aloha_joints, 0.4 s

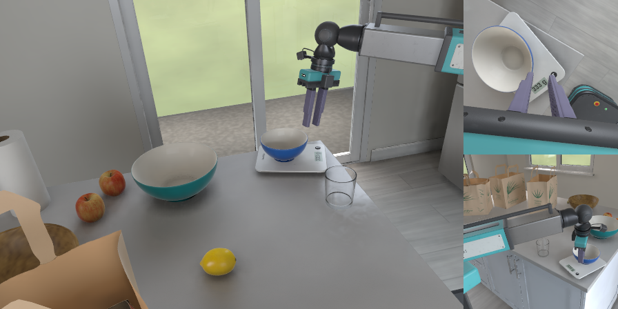R joints -53 96 175 10 -90 34, 443 607 115, -7 20 -98, 33 -92 -21, 30. Torso joints 689. Camera -579 998 635, 86 -11 -50, -18 -98 -9
[-0.933, 1.683, 0.175, 0.172, -1.565, 0.596, 0.23, 0.689]

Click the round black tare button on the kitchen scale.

[-0.982, 1.670, 0.183, 0.014, -1.662, 0.634, 0.23, 0.689]
